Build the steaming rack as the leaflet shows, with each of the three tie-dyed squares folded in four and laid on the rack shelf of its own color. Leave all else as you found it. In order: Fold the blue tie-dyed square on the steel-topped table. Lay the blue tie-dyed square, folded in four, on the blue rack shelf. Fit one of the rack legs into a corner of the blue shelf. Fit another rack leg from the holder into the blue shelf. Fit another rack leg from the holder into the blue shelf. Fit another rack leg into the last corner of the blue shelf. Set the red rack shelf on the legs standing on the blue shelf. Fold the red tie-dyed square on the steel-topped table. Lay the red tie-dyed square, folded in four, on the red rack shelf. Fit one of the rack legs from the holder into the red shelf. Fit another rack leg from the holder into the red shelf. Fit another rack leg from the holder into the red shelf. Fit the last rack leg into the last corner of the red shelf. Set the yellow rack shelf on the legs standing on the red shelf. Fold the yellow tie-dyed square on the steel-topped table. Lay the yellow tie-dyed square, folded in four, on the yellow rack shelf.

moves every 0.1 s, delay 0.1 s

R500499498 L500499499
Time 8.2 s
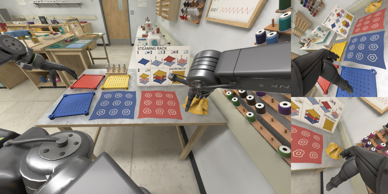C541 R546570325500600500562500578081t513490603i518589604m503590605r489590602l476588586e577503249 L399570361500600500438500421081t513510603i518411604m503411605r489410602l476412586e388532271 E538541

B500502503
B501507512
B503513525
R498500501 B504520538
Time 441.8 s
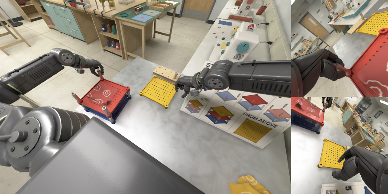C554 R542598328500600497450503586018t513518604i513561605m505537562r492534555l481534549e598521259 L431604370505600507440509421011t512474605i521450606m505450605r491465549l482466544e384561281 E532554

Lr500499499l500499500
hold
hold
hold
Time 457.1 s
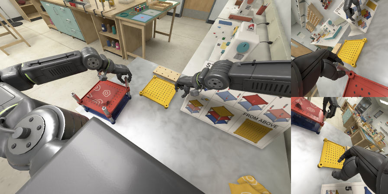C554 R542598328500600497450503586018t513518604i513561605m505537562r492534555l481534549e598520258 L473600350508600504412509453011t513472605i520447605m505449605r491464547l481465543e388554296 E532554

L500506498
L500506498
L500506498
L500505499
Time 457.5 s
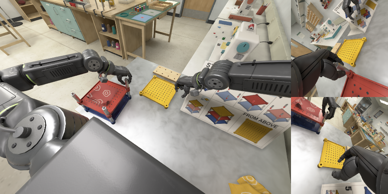C554 R542598328500600497450503586018t513518604i513561605m505537562r492534555l481534549e598520258 L473602350508600504412509453011t513472605i520447605m505449605r491464547l481465543e388554296 E532554

L501505499
L501506499t502490497m499504499
L501505498
L500503498
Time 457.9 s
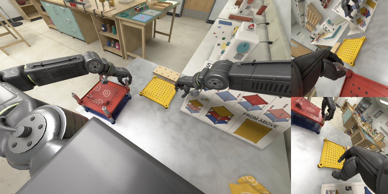C554 R542598328500600497450503586018t513518604i513561605m505537562r492534555l481534549e598520258 L473604350508600504412509453011t513472605i520448605m505449605r491464547l481465543e388554296 E532554

L500499499
hold
hold
hold
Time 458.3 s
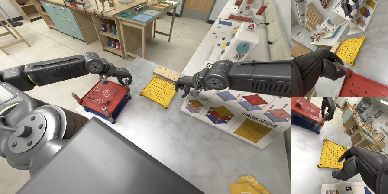C554 R542598328500600497450503586018t513518604i513561605m505537562r492534555l481534549e598521258 L473604350508600504412509453011t513472605i520447605m504449605r491464547l481465543e388554296 E532554

hold
hold
Lt501492498m500502499
Lt500497499i500502499m500501499
Lt500501500i500499500m500499500
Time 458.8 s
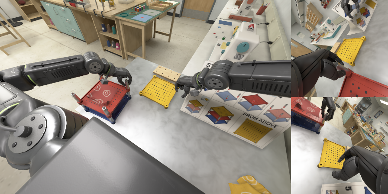C554 R542598328500600497450503586018t513518604i513561605m505537562r492534555l481534549e598520258 L473604350508600504412509453011t513472605i520447605m504449605r491464547l481465543e388554296 E532554

Lt500501500m500499500
Lt500502500i500498500m500498500
Lt500502500i500497500m500497500
Lt500505500i500495500m500495500
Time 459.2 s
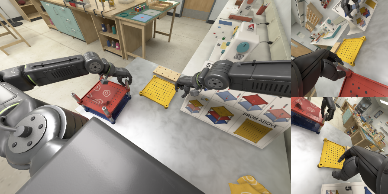C554 R542598328500600497450503586018t513518604i513561605m505537562r492534555l481534549e598520258 L473604350508600504412509453015t513474605i520445605m504448605r491464547l481465543e388554296 E532554

Lt500509500i500492500m500492500r500500503l500501503
Li500495500r500502505
Lt500505500m501495500r501503504l501502505
Lr500501504l501501503
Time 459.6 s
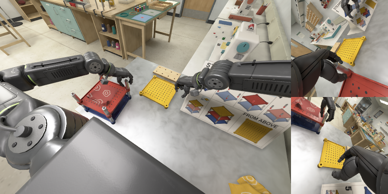C554 R542598328500600497450503586018t513518604i513561605m505537562r492534555l481534549e598520258 L473604350508600504412509453030t513482605i520438605m504440605r491465551l481466546e388554296 E532554

Ll500500502
Lr500500503l500500501
Lr500500502l500500501
Ll501500501
Lr500500501l501500501
hold
L501493498l500500501
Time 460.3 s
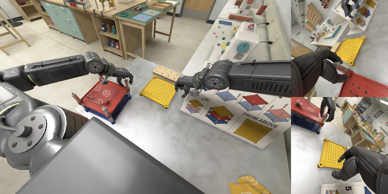C554 R542598328500600497450503586018t513518604i513561605m505537562r492534555l481534549e598520258 L473604350508600504412509453032t513483605i520438605m505438605r491466555l482467549e388554296 E532554

L501485498
L501479498
L500476499
L500476499
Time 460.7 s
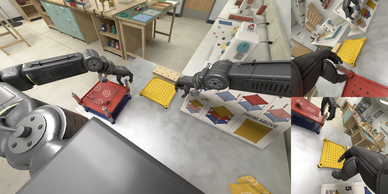C554 R542598328500600497450503586018t513518604i513561605m505537562r492534555l481534549e598520258 L473601350508600504412509453032t513483605i520438605m505438605r492466555l482467550e388554296 E532554

L500476499
L501476499
L501477499
L500483498
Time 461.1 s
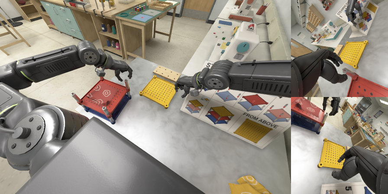C554 R542598328500600497450503586018t513518604i513561605m505537562r492534555l481534549e598520258 L473593350508600504412509453032t513483605i520438605m505438605r492466555l482467550e388554296 E532554

L500490498
hold
hold
hold
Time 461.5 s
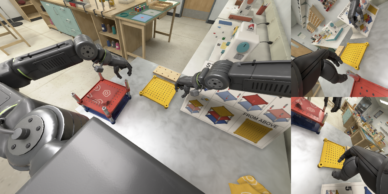C554 R542598328500600497450503586018t513518604i513561605m505537562r492534555l481534549e598520258 L473588350508600504412509453032t513483605i520438605m505438605r492466555l482467550e388554296 E532554

hold
Lt500502500i499497501m500502499
Lt500509501i498489502m499513492
Lt500519501i496480501m499521478
Lt500524499i496477498m500522466
Lt500519497i495484496m501512468
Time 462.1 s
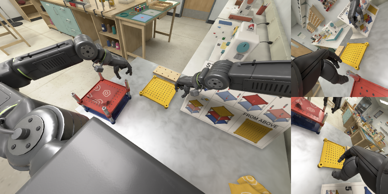C554 R542598328500600497450503586018t513518604i513561605m505537562r492534555l481534549e598520258 L473588350508600504412509453040t513492606i518427607m504451596r492466555l482467550e388554296 E532554

Li496492497
Lm500501491
Lm500500496
Lm500500498
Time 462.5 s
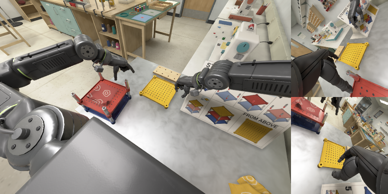C554 R542598328500600497450503586018t513518604i513561605m505537562r492534555l481534549e598520258 L473588350508600504412509453060t513510603i513411604m505463564r492466555l482467550e388554296 E532554

hold
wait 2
R500500499501498500500t500498500i500502500 L503499502500501501500t500496501i500504501
R499500499501495499500t500494500i500506500 L506499506t500488502i500513502
R499502499502490499500i500505500 L512499513500503501500t500483501i500517501
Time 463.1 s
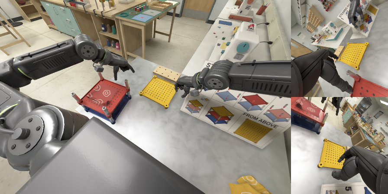C554 R542598328500600497449503586020t513517604i513562605m505537562r492534555l481534549e598521258 L474588350508600504412509453058t513509603i513413604m505463562r492466555l482467550e388553296 E532554

R498503500503486499500t500496500 L516500518500504501500i500515501
R497504500504483498500 L520500522500504501500t500490500i500511500
R496505500504482498500 L522500524500504502500
R496506500504481498500 L523500525500505502500t500494500i500501500
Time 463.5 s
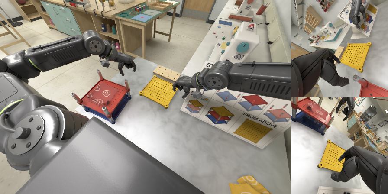C554 R541599328502600500435501576027t512512604i513566605m505537562r492534555l481534549e600525259 L479589357506600503410507457033t513492605i513431605m505463562r492466555l482467550e392551304 E532554

R496507500504480498500 L523500525500505502500t500491500i500504500m500500499r500500499l500500499
R496508500504480498500 L524501525500505501500t500497500i500501500m501500500r500501500l501500500
R496508500505480499500 L525502525500504501500t500498500i500506500m500500499r500500499
R495509499505480499500e502524504 L526505525500504501500t500502500i500499500m500500501r500500501e529490528
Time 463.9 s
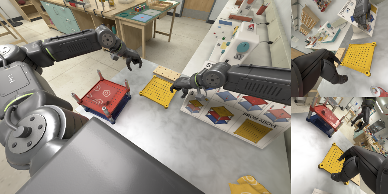C554 R540601329504600506419500559027t512512604i513566605m505537562r492534555l481534549e602533259 L487589366504600502407505463025t513486605i513434605m506463562r492466555l482467550e400548315 E532554

R494510500505480499500e500523505 L527508525500504501500
R493511500505480499500 L527512525500504501500
R493512500504480499500 L528516525501504501500
R493513500504480499500 L528519525501504501500
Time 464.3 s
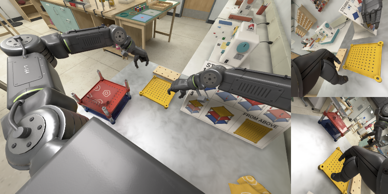C554 R537605330503599512408498538027t512512604i513566605m505537562r492534555l481534549e602541261 L496593375503600500405503467026t512487605i513434605m505463563r492466556l483467550e410545324 E532554

R493513500505480499500 L528521525501504501500
R493514500505480499500 L527523523500504501500
R494515499505480499500 L526525522501504501500
R494516499504480499500 L524527521501504501500
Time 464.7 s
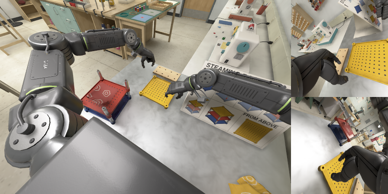C554 R535610330501598518401498515027t512512604i513566605m505537562r492534555l481534549e601550263 L505600384502600500404501472027t512488605i513434605m505463563r492466556l483467550e423546332 E532554

R495516500504481499500e489519509 L522528519501504501500
R496518500504481499500e489517508 L519528517500503501500
R496518500504483499500 L517529515500503501500
R497520499504487500500 L514530513
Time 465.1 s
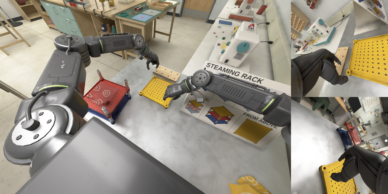C554 R533617331497597523401500489027t512512604i513566605m505537562r492534555l481534549e597557266 L513611391500600499403500477027t512488605i513434605m505463563r492466556l483467550e438552338 E532554

R498521499503491500500 L512532511e529517505
R499522499502494500500 L509533509
R499521499501495500500 L507532507
R499517499 L505526505
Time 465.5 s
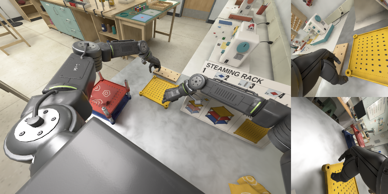C554 R532624331495597525402500481027t512512604i513566605m505537562r492534555l481534549e595562266 L516621395500600499402500478027t512488605i513434605m505463563r492466556l483467550e445557339 E532554

R500512499501498500500 L503519502
L502510500
hold
hold
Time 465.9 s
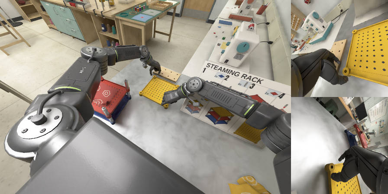C554 R532628331494597525402500478027t512512604i513566605m505537562r492534555l481534549e594566267 L517628396500600499402500478027t512488605i513434605m505463563r492466556l483467550e449561339 E532554

R500500499
hold
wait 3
R500500498 L500499498
R500501498 L500501499
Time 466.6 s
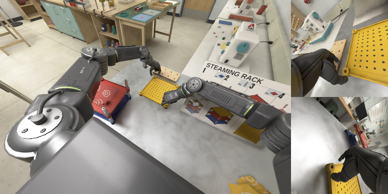C554 R532628331494597525402500478027t512512604i513566605m505537562r492534555l481534549e593566267 L518628396500600500402500478027t512488605i513434605m505463563r492466556l483467550e449562339 E532554

R500504498 L500503499
R501505499 L500505499
R501506499 L500505498
R500506499 L500505498
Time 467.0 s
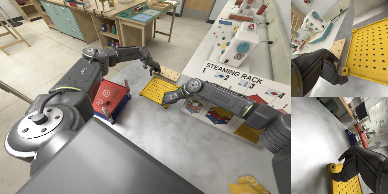C554 R532629331494597525402500478027t512512604i513566605m505537562r492534555l481534549e593567267 L517630397500600500402500478027t512488605i513434605m505463563r492466556l483467550e450562339 E532554

R500507498 L500505498
R500507498 L500506498501500500500
R500507499 L500506498
R500506499 L500506499
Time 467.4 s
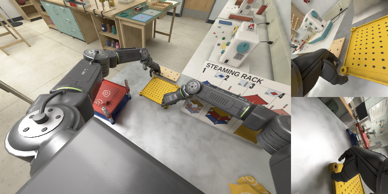C554 R532632331494597525402500478027t512512604i513566605m505537562r492534555l481534549e592569267 L517632396500600500402500478027t512488605i513434605m505463563r492466556l483467550e450564339 E532554

R500506499 L500506499
R500506498 L500506499
R500505498 L500505498
R500504498
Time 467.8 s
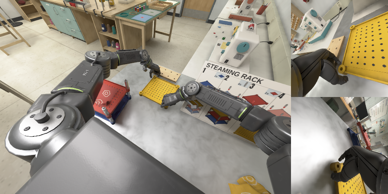C554 R532634331494597525402500478027t512512604i513566605m505537562r492534555l481534549e592570267 L517634397500600500402500478027t512488605i513434605m505463563r492466556l483467550e451565339 E532554

hold
hold
L501499498
hold
hold
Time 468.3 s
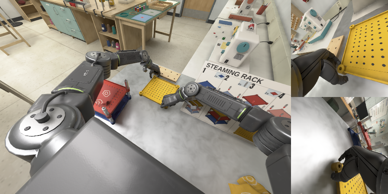C554 R532635331494597525402500478027t512512604i513566605m505537562r492534555l481534549e592571267 L517635397500600500402500478027t512488605i513434605m505463563r492466556l483467550e451566339 E532554

Rt500501500l501499501 Lt500499500
Rt500506500i500495500 Lt500495500i500505500
hold
Lt500495500i500505500
Rt500504500i500496500 Lt500495500i500505500
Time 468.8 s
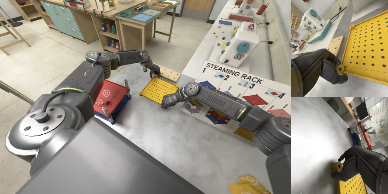C554 R532635331494597525402500478020t512517604i513562605m505537562r492534555l482533550e592571267 L518635397500600500402500478021t513484605i513438605m505463563r492466556l483467550e451566339 E532554

Rt500504500i500496500 Lt500495500i500505500
Ri500496500 Lt500495500i500505500
Rt500504500i500496500 Lt500495500i500505500
Rt500504500i500496500 Lt500501500i500505500
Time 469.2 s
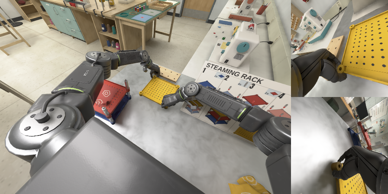C554 R532635331494597525402500478015t513520604i513558605m505537562r492534555l482533550e592571267 L518635397500600500402500478014t513479605i513442605m505463563r492466556l483467550e451566339 E532554

Rt500499500i500495500 Lt500499499i500502499
Rt500502499i500498499 Lt500494498i500505498m500500499r500500499l500500499
Rt500505499i500496499m500500498r500500498l500500498 Lt501488497i501508497m500500497r500500497l500500498
Rm500500497 Li501508498
Rt500506499r500500497 Lt501490498m500500497l500500498
Ri501496499m500500497l500500498 Lm500500497r500500498l501500498
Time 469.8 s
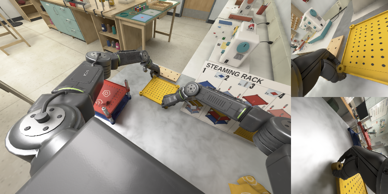C554 R532635331494597525402500478012t513522604i513556605m505537561r492534554l482533549e592571267 L518635397500600500402500478011t512477604i513445605m505463560r492466554l482467548e451566338 E532554

Rr500500498 Lt501491498r500500498
Rl500501498 Li501509498m500500497r500500498l500500498
hold
Lm500500497r500500498l500500498
hold
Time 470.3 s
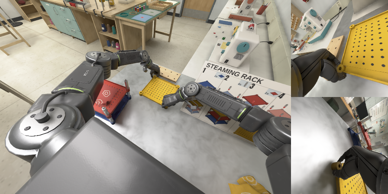C554 R532635331494597525402500478012t513522604i513556605m505537558r492534551l482534546e592571267 L518635397500600500402500478011t512477604i513445605m505463556r492466551l482467546e451566338 E532554

hold
Lm500499498r500499498l500499499
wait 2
Lt501493498i501507498r500499499l500499499
Lt501496499i501505499m500500501l500499500
L499498498i501504499m500501502r500499501l500500501
Lt500496499m500501503r500500502
Ll500501502
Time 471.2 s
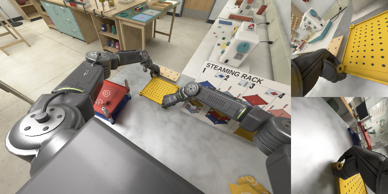C554 R532635331494597525402500478012t513522604i513556605m505537558r492534551l482534546e592571267 L517635397500600500402500478012t513478604i513445605m505463554r492465548l482465544e451566338 E532554

hold
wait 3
R500498499 L501497498
R500497499
R500495499500499500500 L501495498
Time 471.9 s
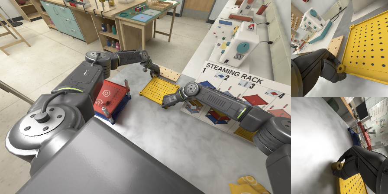C554 R532635331494597525402500478012t513522604i513556605m505537558r492534551l482534546e592571267 L517635397500600500402500478012t512478604i513444605m505463556r492465550l482466546e451566338 E532554

R500494499 L500494498
R500493498 L500492498
R500493498 L500492497
R501492498 L500492498t501494499i501505499m500500501
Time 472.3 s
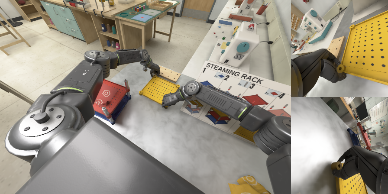C554 R532634331494597525403500478012t513522604i513556605m505537558r492534551l482534546e592570267 L518633396500600500402500478012t512478604i513444605m505463556r492465550l482466546e451565338 E532554

R500493499t500506499i500494499m500500499r500501499 L500493498t501493499i501506499
R500494499t500507499i500493499m500500498l500500499e500494502 L500494498i501507498m500500499l501500499
R500496499t500508498i501492498m500500497r500501498 L501495498t501492498i501509497r499499499l501499499
Rt500509498i501491498r500500498l500501498 Lt501491498i501510497m500500498r499499498l500499498
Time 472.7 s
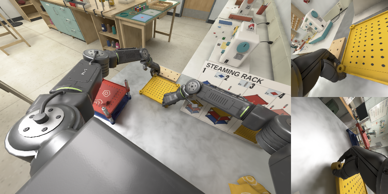C554 R532632331494597525403500478011t513523605i513556605m505537557r492535551l482534546e592568267 L517631396500600500402500478011t512477604i513445605m506463556r492465550l482466545e450564339 E532554

Rt500510497i501490497m500500498r500500498 Lt501490497i501510497m500499498
Ri501490497m500501498r500501498 L500498498t501489497r500500498
Rt500510497l500501499 Lm500499498l500500499
hold
hold
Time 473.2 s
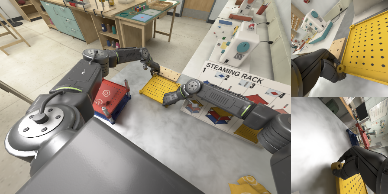C554 R532631331494597525403500477011t513523604i513555605m505538553r492536548l481535543e593567267 L518631396500600500402500478011t512477604i513445605m506462553r491464547l481465543e450564339 E532554

R500495498 L500495498
R500492498 L500492498
R500486498 L500486498e501491502
R500481499 L500481498
R500477499 L500476498500500500500
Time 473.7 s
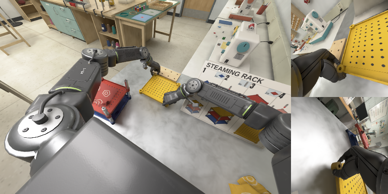C554 R532629331494597525403500478011t513523604i513555605m505538553r492536548l481536543e593566267 L517629396500600500402500478011t512477604i513445605m506462553r491464547l481465543e449562339 E532554

R500475498 L500474498
R501474498 L500472498
R501473498 L500472498
R500473499 L501472498
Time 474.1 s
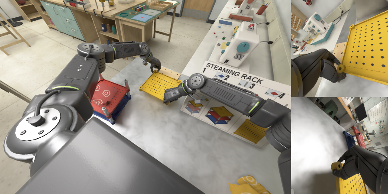C554 R532621331494597525403500478011t513523604i513555605m505538553r492536548l481536543e595562267 L517621396500600500402500478011t512477604i513445605m506462553r491464547l481465543e447558339 E532554

R500473498 L501473498
R500473498e501484502 L500473498
R500473498 L500473498
R500473498 L500473498
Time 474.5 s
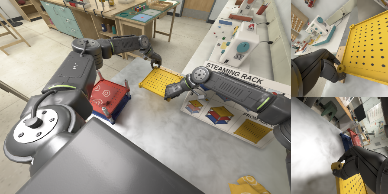C554 R532611331494597525403500478011t513523604i513555605m505538553r492536548l481536543e596556267 L518611396500600500402500478011t512477604i513445605m506462553r491464547l481465543e445553339 E532554

R500473498 L500472499e501487501
R501474499 L500472499e503487501
R501474499 L500472498e502488501
R500474498 L501473498e502490500
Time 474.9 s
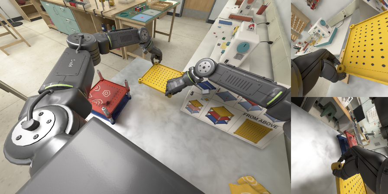C554 R532604331494597525403500478011t513523604i513555605m505538553r492536548l481536543e597552266 L518604397500600500402500478011t512477604i513445605m506462553r491464547l481465543e444549339 E532554

R500473498 L500473498e502490500
R500473498 L500473498e503488500
R500473498 L500473498
R500475498 L500474498
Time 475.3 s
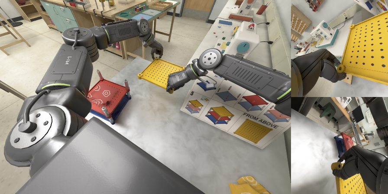C554 R532595331494597525403500478011t513523604i513555605m505538553r492536548l481536543e597548266 L518595397500600500402500478011t512477604i513445605m506462553r491464547l481465543e444545339 E532554

R500477498 L501476499
R500482498e498489501 L500482498
R500487498 L500487498
L500492498
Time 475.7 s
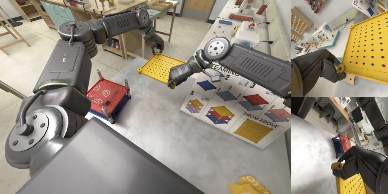C554 R532587331494597525403500478011t513523604i513555605m505538553r492536548l481536543e597544266 L518586397500600500402500478011t513477604i513445605m506462553r491464547l481465543e444541339 E532554

hold
hold
hold
hold
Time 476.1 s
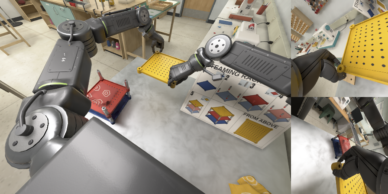C554 R532585331494597525403500478011t513523604i513555605m505538553r492536548l481536543e597542266 L518585397500600500402500478011t513477604i513445605m506462553r491464547l481465543e444541339 E532554

B495504502
B486511505
B475518509
B466524512
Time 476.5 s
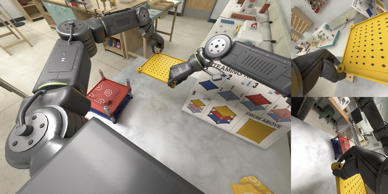C554 R531586331493597525403499478011t513523604i513555605m505538553r492536548l481536543e596542265 L517585396499600500402499478011t512477604i513445605m506462553r491464547l481465543e443541339 E532554

R495497497 B459530515
B453534517
R500499500500500499500 B449537518
B448538519
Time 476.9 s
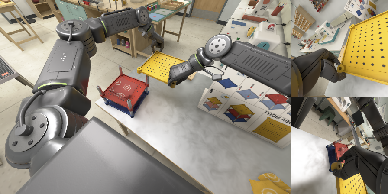C554 R531585331494597525403500478011t513523604i513555605m505538553r492536548l481536543e600542266 L517585396500600500402500478011t513477604i513445605m506462553r491464547l481465543e447541340 E532554

R500499498 B448538519
B451536518
B456532516
B462527514
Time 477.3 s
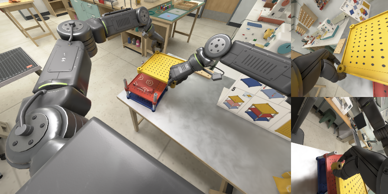C554 R532585331495597525403501478011t513523604i513555605m505538553r492536548l481536543e601542267 L518585397500600500402500478011t513477604i513445605m506462553r491464547l481465543e448541340 E532554

B470521511
B480515507
Rt499510497m500500499r500500499 B490508503
hold
